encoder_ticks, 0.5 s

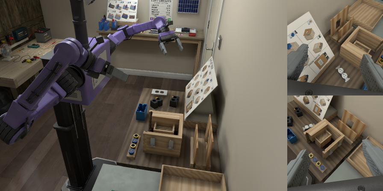R joints 132 104 105 138 97 95 -44, 329 -260 524, 58 53 -61, 79 -56 26, 94. L joints 141 92 62 121 99 68 -47, 481 269 447, 53 -62 -57, -81 -58 -12, 94. Torso joints 824. Base. Camera 623 -1001 934, -20 82 -54, 97 25 1
3544,3234,3237,3618,3155,3133,1553,94,3655,3096,2757,3428,3179,2827,1515,94,824,0,0,2048

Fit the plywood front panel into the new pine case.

3545,3235,3237,3619,3155,3133,1552,94,3655,3095,2757,3428,3178,2827,1516,94,824,0,0,2186
